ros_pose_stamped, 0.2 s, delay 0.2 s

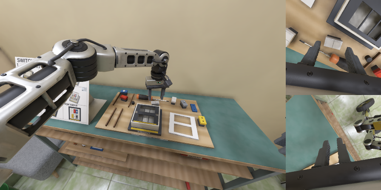R 305 -343 941, 0 1 -100, -94 35 0, 18. L 537 11 877, -2 -1 -100, -30 96 0, 56. Base. Camera 125 14 1207, 78 13 -61, 17 -99 0
right_pose: {position: {x: 0.3046, y: -0.3431, z: 0.9409}, orientation: {x: -0.569, y: 0.822, z: 0.002, w: 0.002}}
right_gripper: {position: 0.0176}
left_pose: {position: {x: 0.5369, y: 0.0112, z: 0.8769}, orientation: {x: 0.150, y: -0.989, z: 0.002, w: 0.010}}
left_gripper: {position: 0.0564}
base: {forward: 0.0000, left: 0.0000, turn_left: 0.000}

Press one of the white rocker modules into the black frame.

left_pose: {position: {x: 0.5376, y: 0.0115, z: 0.8497}, orientation: {x: 0.124, y: -0.992, z: 0.001, w: 0.010}}
base: {forward: -0.0002, left: 0.0000, turn_left: 0.000}
